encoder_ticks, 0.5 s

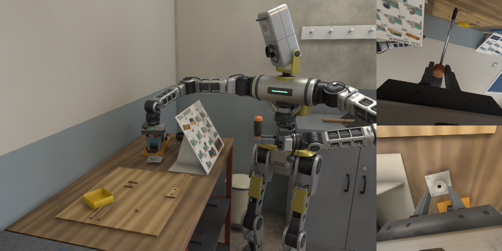R joints 89 69 -103 75 -86 76 -29, 455 -487 78, 0 0 -100, 56 -83 0, 44. L joints 60 63 -90 128 -85 -14 149, 409 46 215, 50 -87 0, 87 50 0, 26. Torso joints 466. Base. Camera 1433 539 584, -74 -61 -27, -63 77 -1
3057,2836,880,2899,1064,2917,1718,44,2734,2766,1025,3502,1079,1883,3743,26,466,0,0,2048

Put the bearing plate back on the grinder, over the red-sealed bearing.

2989,2808,868,2864,1065,2844,1712,91,2734,2765,1025,3503,1080,1883,3742,0,466,0,0,2048
